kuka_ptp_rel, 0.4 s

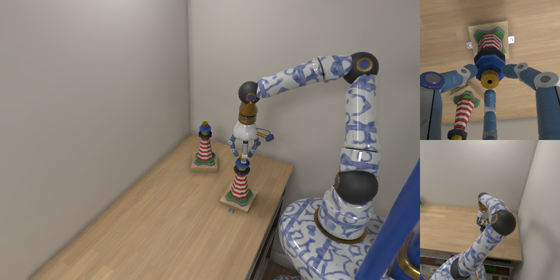R joints 63 34 88 115 -37 68 -26, 430 28 225, 0 0 -100, 42 91 0, 40, tips 0 -28 147, 24 14 146, -24 14 147. Torso joints 532. Base. Camera -1 739 843, 53 -64 -56, -76 -65 2

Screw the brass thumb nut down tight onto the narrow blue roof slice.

PTP_REL {A1 -0.56, A2 11.08, A3 7.14, A4 -0.09, A5 -9.34, A6 7.94, A7 -36.42}
GRIP(39.3)
